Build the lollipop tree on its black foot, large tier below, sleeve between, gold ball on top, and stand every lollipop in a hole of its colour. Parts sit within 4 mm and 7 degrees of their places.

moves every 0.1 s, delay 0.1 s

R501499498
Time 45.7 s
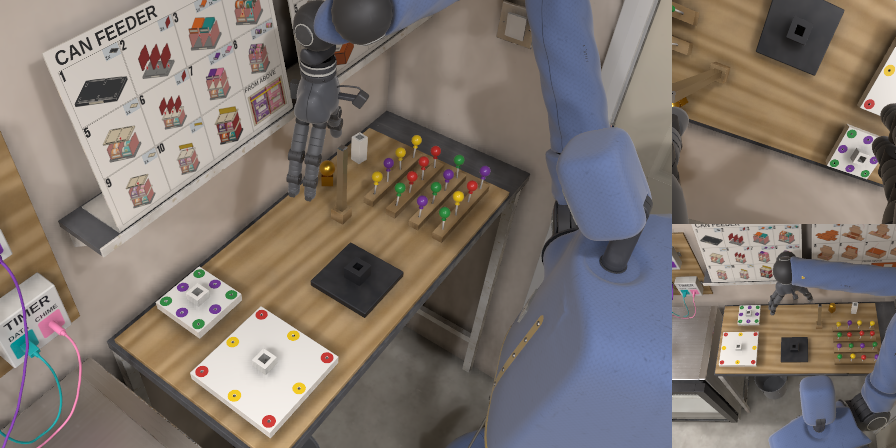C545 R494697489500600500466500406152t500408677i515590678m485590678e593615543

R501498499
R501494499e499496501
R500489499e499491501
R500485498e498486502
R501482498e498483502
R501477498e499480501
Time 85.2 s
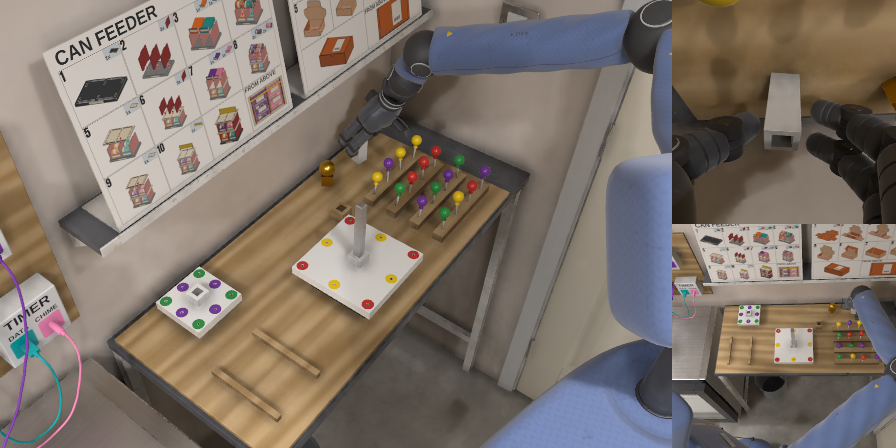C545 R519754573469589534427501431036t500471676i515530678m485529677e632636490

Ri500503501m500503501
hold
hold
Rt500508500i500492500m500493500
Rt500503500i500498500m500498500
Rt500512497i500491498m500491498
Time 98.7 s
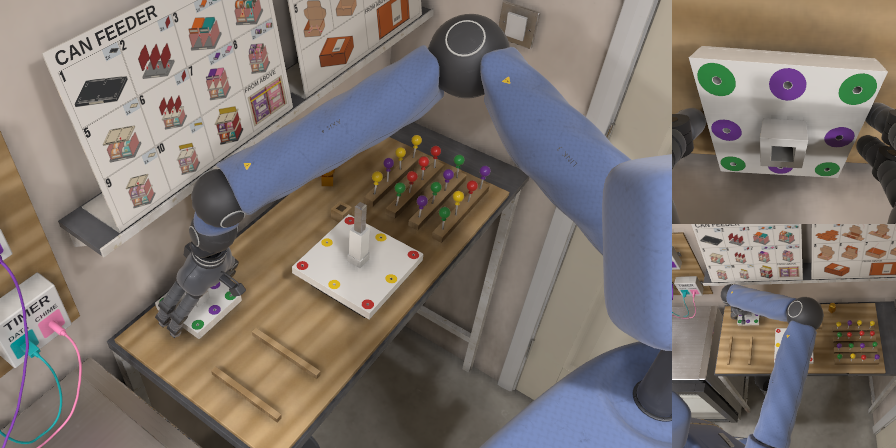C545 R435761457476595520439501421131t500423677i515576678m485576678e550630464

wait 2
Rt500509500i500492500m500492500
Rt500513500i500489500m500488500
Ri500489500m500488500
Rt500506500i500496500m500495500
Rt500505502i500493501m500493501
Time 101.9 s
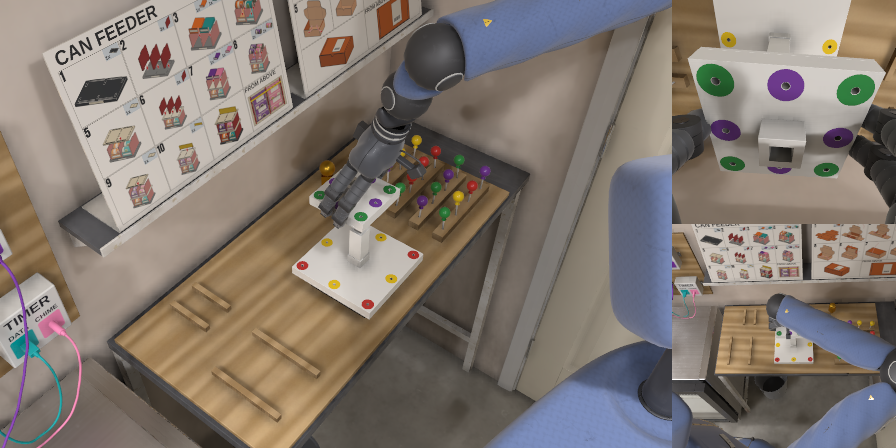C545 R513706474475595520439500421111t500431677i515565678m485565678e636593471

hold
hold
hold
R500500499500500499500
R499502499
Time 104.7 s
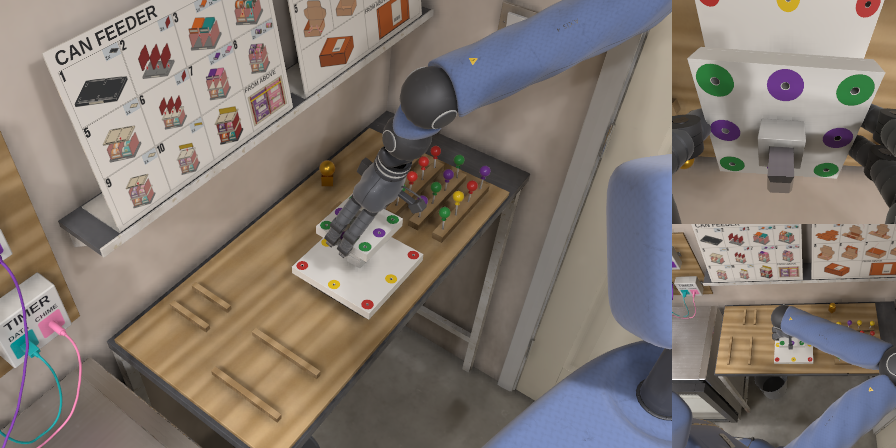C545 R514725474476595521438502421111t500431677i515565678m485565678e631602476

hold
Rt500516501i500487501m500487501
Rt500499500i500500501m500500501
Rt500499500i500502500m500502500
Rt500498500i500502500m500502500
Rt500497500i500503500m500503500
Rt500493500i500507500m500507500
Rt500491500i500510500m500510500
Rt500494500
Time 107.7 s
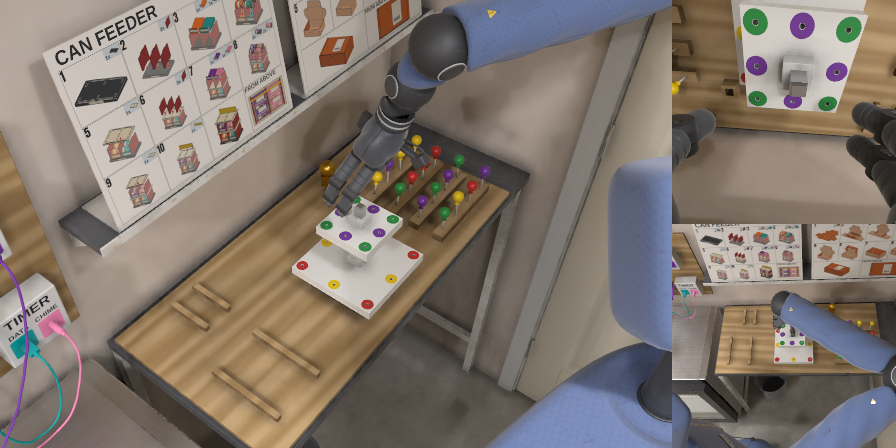C545 R513704481475594521440502420110t500432677i515564678m485565678e638593471

R491524546502498504500t500507500i500487500m500488500e504528516
R491525545503498504500t500509500i500488500m500488500e504528516
R491524544503498504500t500509500i500488500m500488500e502527515
R491524544503497504500t500510500i500490500m500488500e501528515
R491523545504497504500t500509500i500495500m500495500e501528514
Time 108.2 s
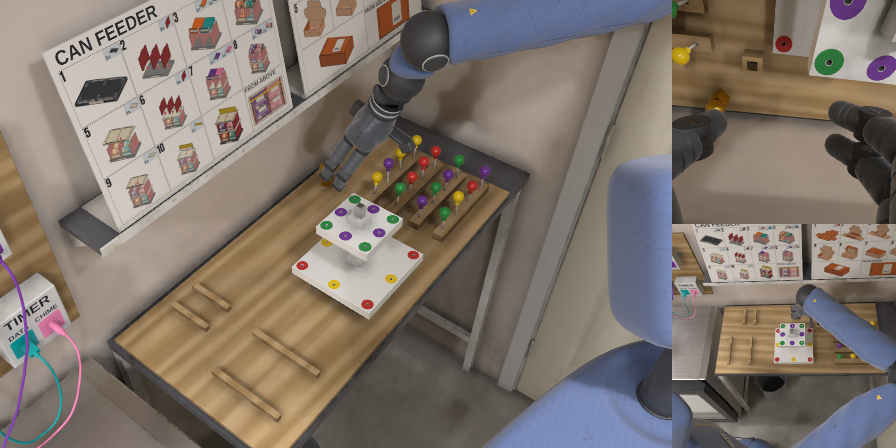C545 R508716506469592523443501418080t500443677i515544678m485545678e639605478

R491525545504498504500t500511500i500497500m500496500e500529514
R491525545503498504500t500512500i500498500m500498500e498529513
R491524546503498504500t500502500i500497500m500496500e497530513
R491524546503498504500t500510498i500489498m500489498e496530512
R491525545503498505500t500504500i500498500m500498500e494531512
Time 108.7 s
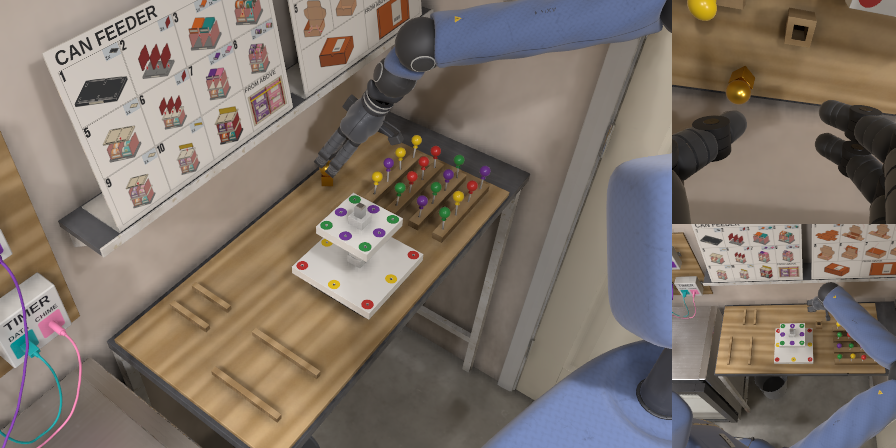C545 R504729531462589525447501415058t500457677i515538678m485538678e637618484

R491525543503498505500t500514498i500493499m500493499e493530511
R492525538503498504500t500499501i500505501m500505501e492529510
R495524524i500505501e493525508
R497520510e494520506
R498510501t500498500e498512503
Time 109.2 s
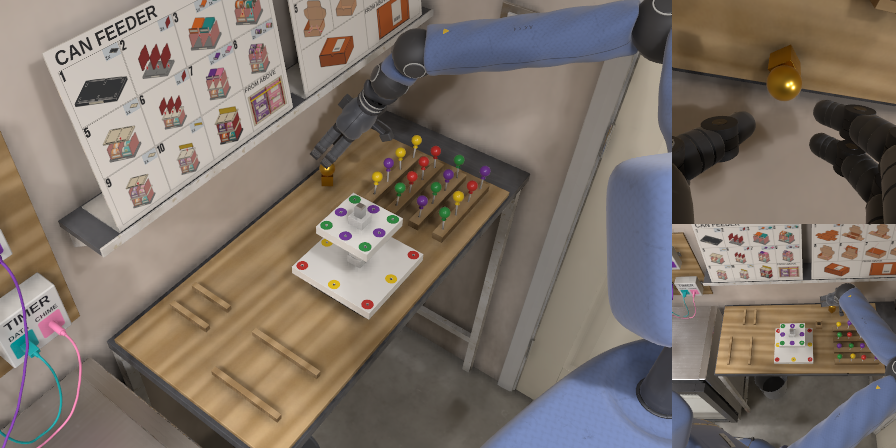C545 R500743552456586526450500413049t500463677i515535678m485535678e633631489

Re498507502
hold
hold
R499506498t500503500i500498500m500498500
R499512498t500506499i500495499m500495499
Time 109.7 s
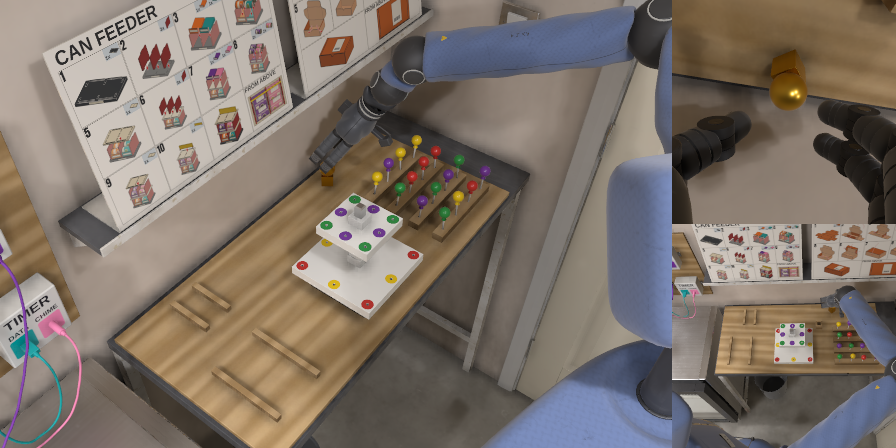C545 R500746553456586526450501414053t500461677i515537678m485537678e633634490

R499516498500501500500t500502500i500498500m500498500
R499517498t500507499i500494499m500494499
R499515498t500499500i500501500m500501500e496512503
R500510499e497508502
R500504499e498505501
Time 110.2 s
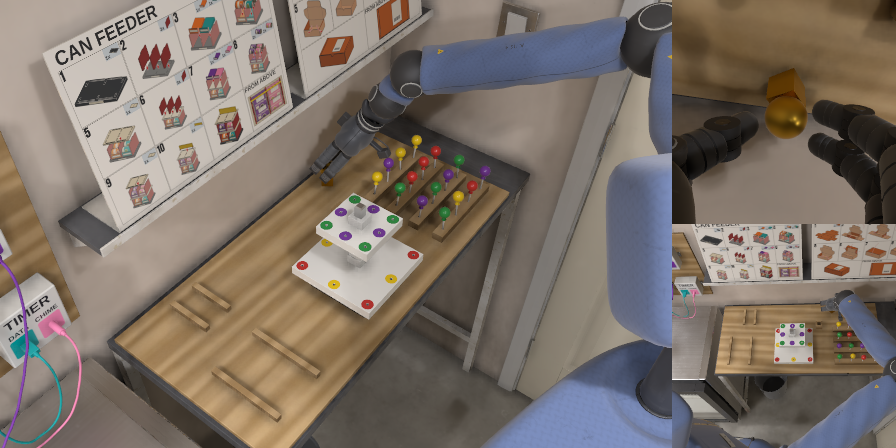C545 R500755552456586527449501414042t500467676i515532678m485532677e631639491

R500501498
hold
hold
Rt500503501i500497501m500497501
Rt500511501i500489501m500489501
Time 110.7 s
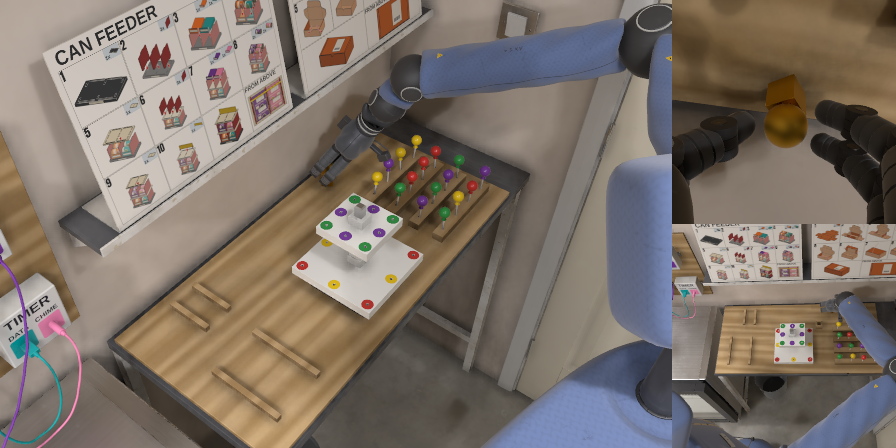C545 R500756552456586527449501414048t500464676i515535678m485534678e631639491

Rt500511500i500488500m500489500
Rt500507498i500494498m500494498
Rt500517494i500487496m500487496
Rt500523491i500482494m500483494
R499497499t500526489i500479493m500480494
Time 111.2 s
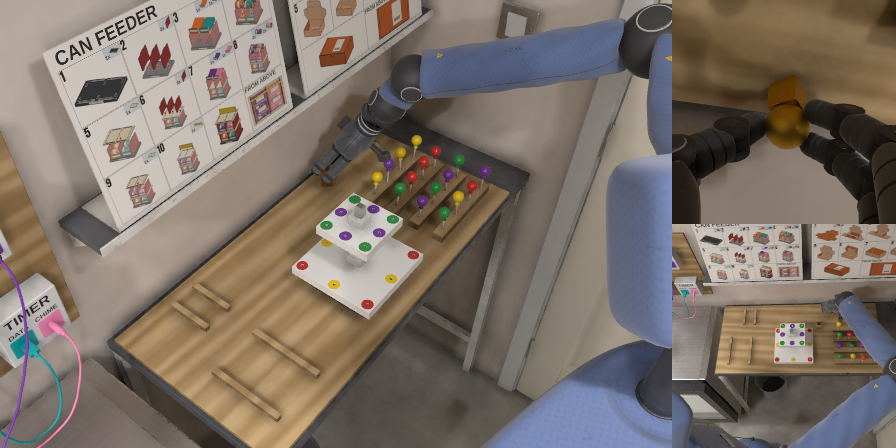C545 R500756552456586527449501414027t500475676i515525677m485524677e631639491

R500488499t500520492i500483494m500485495
R500477497t500517493i500486495m500488496
R501464490501502500500t500517494i500486496e506481495
R502456480501504500500e509475493
R505458468500507500500e511475492
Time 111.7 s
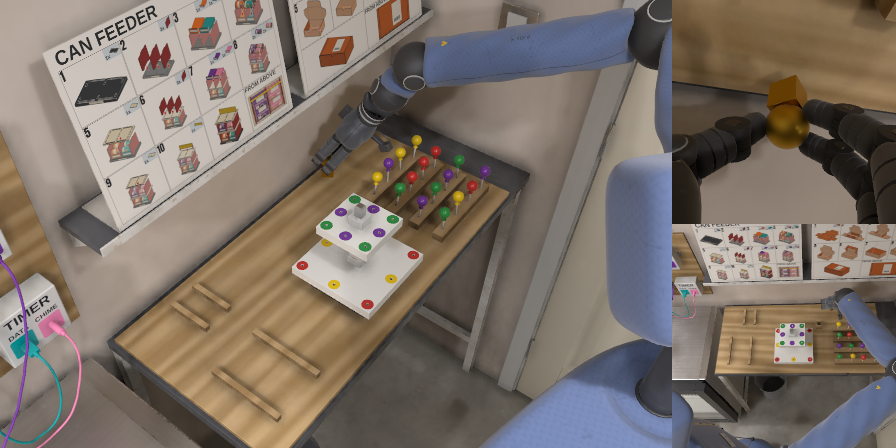C545 R501745550456585528447501415026t500476676i515524678m485523677e633634490

R507465460499509500500e510478492
R507470456499510500500t500520493i500484495m500486496e507478492
R507471455499511499500t500522491i500482494m500484495
R507471454500511499500
R507472453500510499500t500521491e499477490
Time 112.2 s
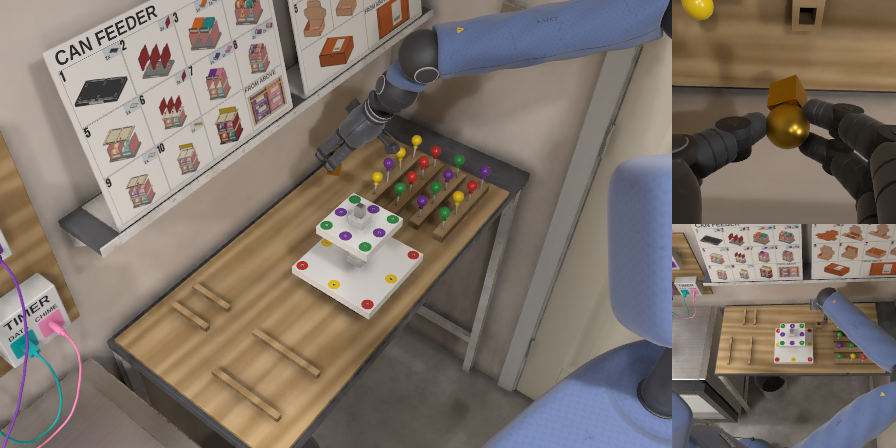C545 R505728529461585536433501426026t500476676i515524678m485523677e639620485

R507471453499510499500i500483494m500485495e496474489
R508472453499511499500t500520492e493473488
R508472454499511499500e491473487
R507472454499511499500e489472486
R507471454499511499500e487471484
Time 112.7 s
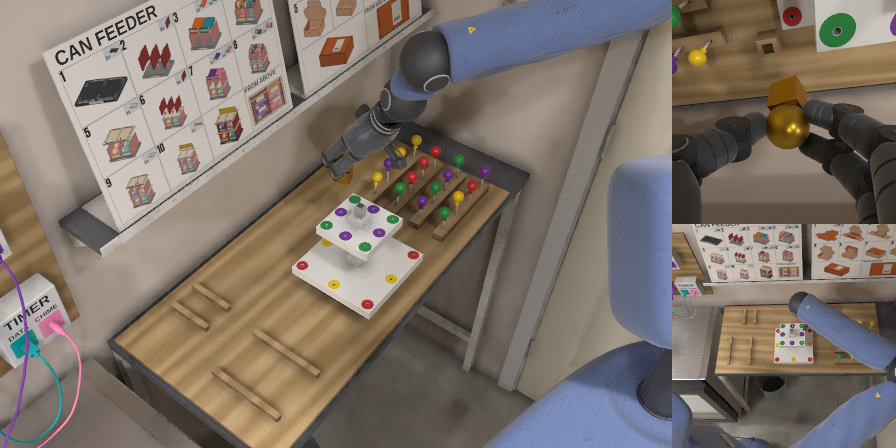C545 R509713505469585542420501440026t500476676i515524678m485523677e637605478

R507471453499511499500e486470483
R507472453499510499500e485470481
R507472454499510499500e484470480
R507477458499510499500e483474481
R505483465499509499500e483471477
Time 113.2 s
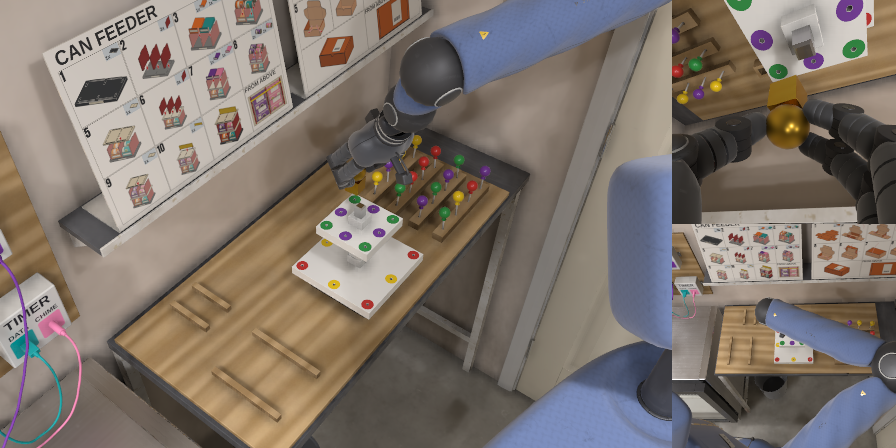C545 R513698482477585547410500456026t500476676i515524678m485523677e630588468

R503497477499506499500e484474478
R501507487e489488489
R500507495t500517493i500486495m500488496
R500503499t500515495i500487496m500489497
Rt500513495i500489496m500491497
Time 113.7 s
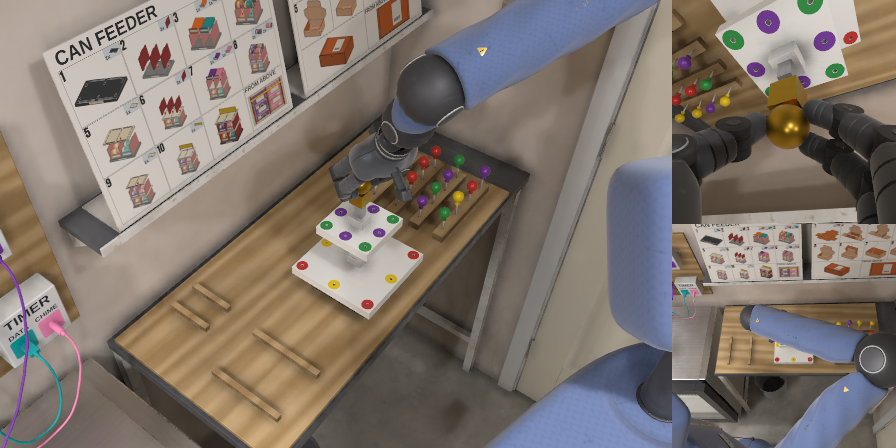C545 R515698474481586548407500463026t500476676i515524678m485523677e623578460

hold
hold
R499498497
hold
R499499498t500515495i500487497m500489497
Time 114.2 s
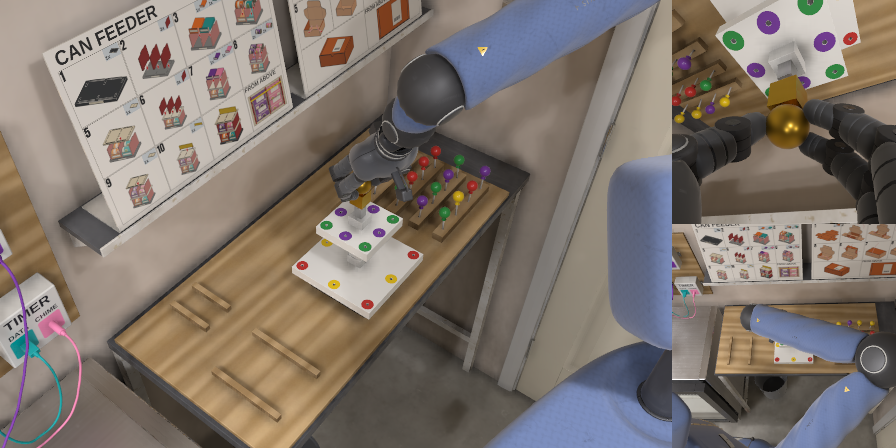C545 R515698474481586548407500462026t500475676i515525677m485524677e623578460

R499499498
hold
hold
Rt500513495i500489496m500491497
R500501498500500499500
R500503499500499498500t500512496m500492498
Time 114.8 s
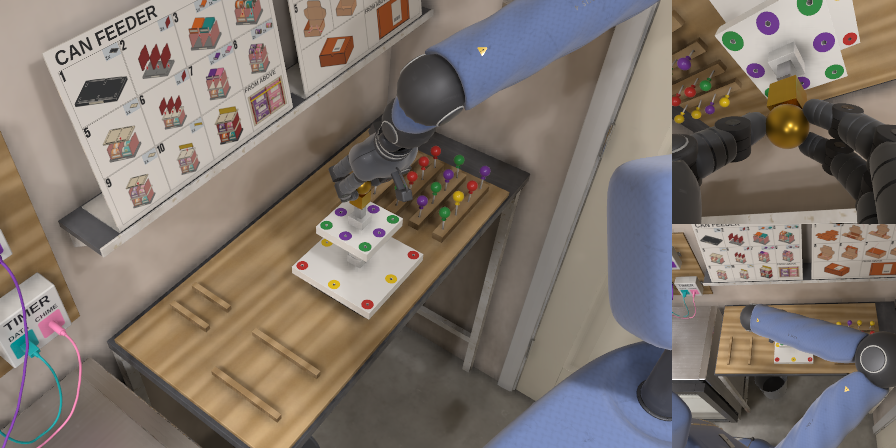C545 R515698474481586548407501462026t500475676i515524678m485524678e623578460

R499505499500499498500i500490497
R499505498m500491497
R499504498
R500504498
R500505498
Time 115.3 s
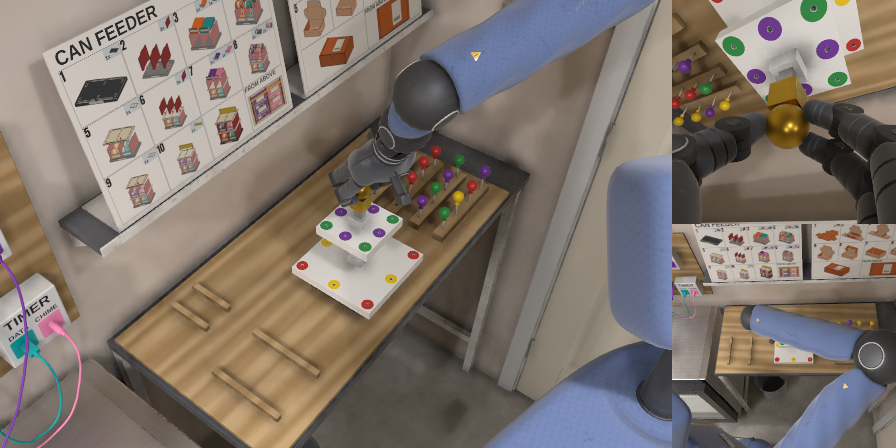C545 R515701474483586547408502462026t500475676i515524678m485523677e621579461

R499505499
R499505499
R499505499
R500504499
R500504499
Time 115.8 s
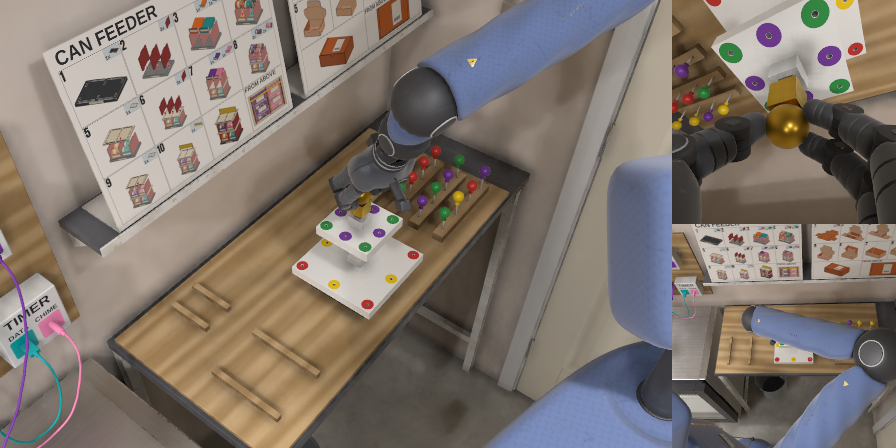C545 R515705474483586547408502462026t500475676i515524678m485523677e620581462

R500504499
R499503498
hold
hold
R500499499
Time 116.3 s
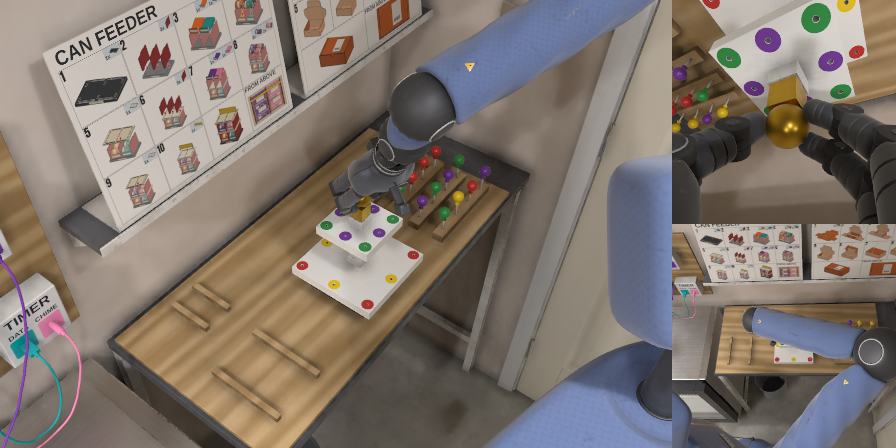C545 R515706474483586547408502462026t500475676i515524678m485523677e619582463

hold
hold
R500499500
hold
hold
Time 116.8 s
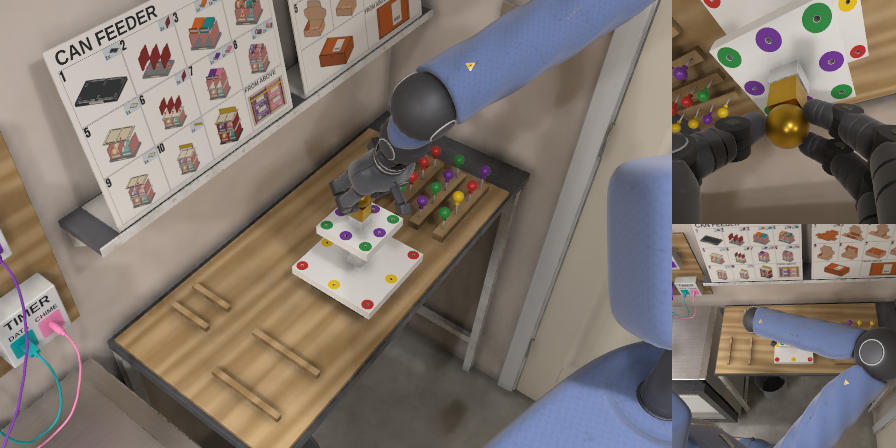C545 R515707474483586547408502462026t500475676i515524678m485523677e620583463

hold
Rt500507498i500494498m500495499
Rt500501500i500499500m500499500
Rt500499500i500501500m500501500
Rt500498500i500503500m500503500
Rt500497500i500504500m500504500
Rt500493500i500507500m500507500
Rt500493500i500506500m500507500
hold
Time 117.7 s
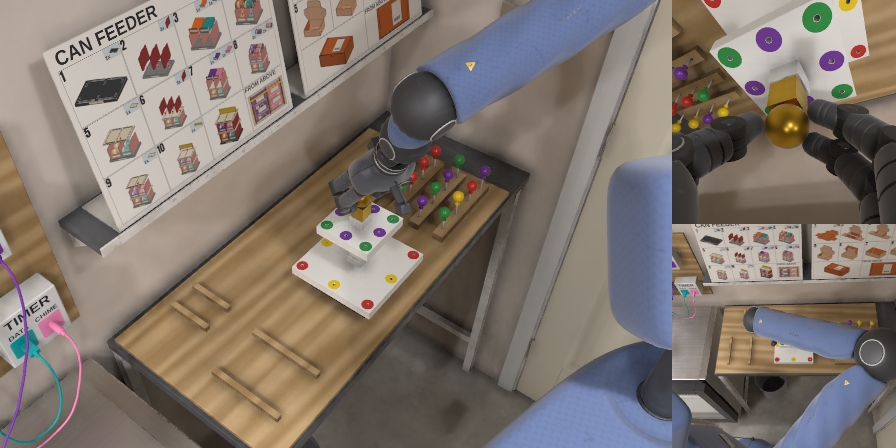C545 R515707474483586547408502462036t500470677i515530678m485528678e620583464

hold
hold
R500494499e503498498
R500484499e508493494
R500471499e513489491
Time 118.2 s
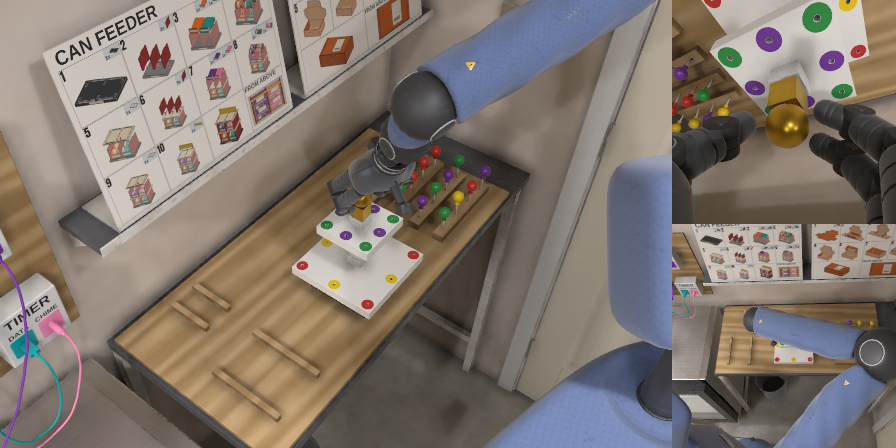C545 R515706475483586547408502462046t500465677i515533678m485533678e620582463

R500460502e518486489
R501466510498501500500e520492494
R504488523496501499500
R507511535494502498500
R507526541493502498500
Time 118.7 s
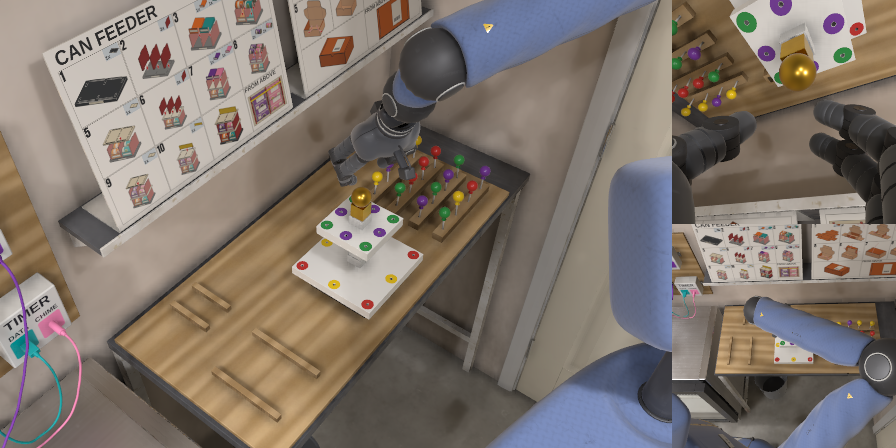C545 R516692479483588545407502462046t500465677i515534678m485533678e628578460

R508532542492502499500e512531523
R509533541493502499500
R509532540494502499500
R508533540493502499500
R508534541493502499500e504531519
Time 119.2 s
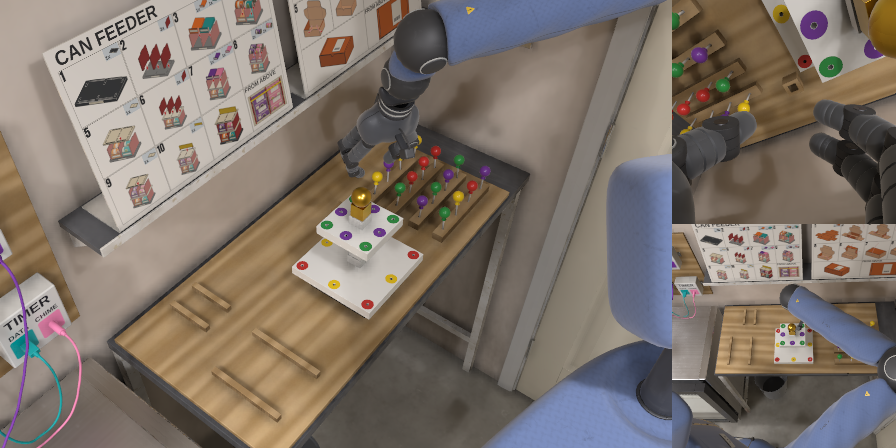C545 R521709502487594532406499466046t500465677i515534678m485533678e634593471

R508533542494502499500e502529517
R509533542494502499500e499529516
R509533541493502499500e497530516
R508534540493502500500e494530515
R507534537494502500500e492531515
